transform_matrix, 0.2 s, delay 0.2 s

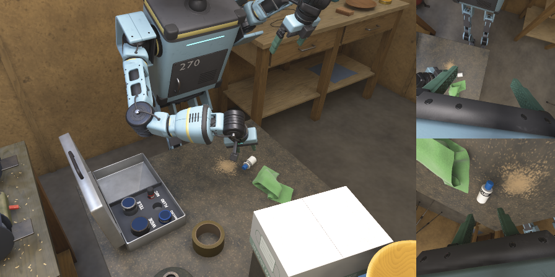R 514 -40 100, -21 45 -87, -58 -77 -26, 48. L 464 134 443, -42 -1 -91, -1 100 -1, 110. Base. Camera 1238 -627 930, -66 39 -65, 51 86 0
right matrix: 0.785 -0.583 -0.210 0.514 -0.452 -0.771 0.450 -0.040 -0.424 -0.258 -0.868 0.100; gripper: 0.048
left matrix: -0.907 -0.013 -0.421 0.464 -0.009 1.000 -0.011 0.134 0.421 -0.006 -0.907 0.443; gripper: 0.110
base: 0.000 0.000 0.000

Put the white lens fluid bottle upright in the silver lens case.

right matrix: 0.609 -0.753 -0.249 0.516 -0.552 -0.628 0.548 -0.043 -0.569 -0.196 -0.799 0.096
